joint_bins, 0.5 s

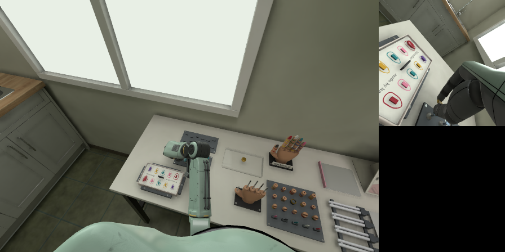R joints -40 7 106 33 -81 -70, 392 417 63, 24 17 -95, -34 94 8, 0, tips 19 43 149, 21 71 151, 8 53 85, -13 49 76. Torso joints 669. Base. Head 41 49. Camera 89 51 847, 50 44 -75, 66 -75 0

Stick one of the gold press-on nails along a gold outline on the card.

99 136 121 135 98 190 0 128 128 128 128 128 128 128 128 128 128 128 128 128 128 128 128 128 128
